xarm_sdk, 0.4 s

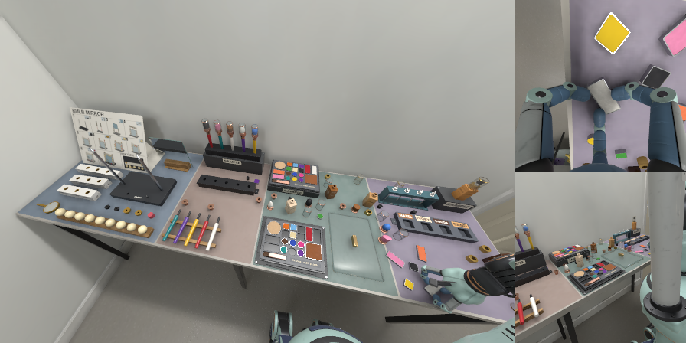R 242 -357 3, 0 0 -100, 92 -39 0, 32, tips 0 -24 132, 22 13 133, -20 10 132. Base. Camera 49 224 713, 65 12 -75, 18 -98 0
arm.set_servo_cartesian([241.8, -356.5, 3.4, -179.9, -0.1, 67.3])
arm.set_gripper_position(192)
arm.move_thumb(0.0, -24.0, 132.1)
arm.move_index(22.0, 12.7, 132.7)
arm.move_middle(-20.2, 10.3, 131.8)
base.move(0.0, 0.0, 0.0)

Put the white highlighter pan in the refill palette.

arm.set_servo_cartesian([241.6, -355.6, 12.5, -179.9, -0.1, 67.3])
arm.set_gripper_position(98)
arm.move_thumb(0.0, -22.5, 131.5)
arm.move_index(16.7, 9.2, 130.4)
arm.move_middle(-17.1, 10.7, 131.3)
base.move(0.1, -0.2, 0.0)
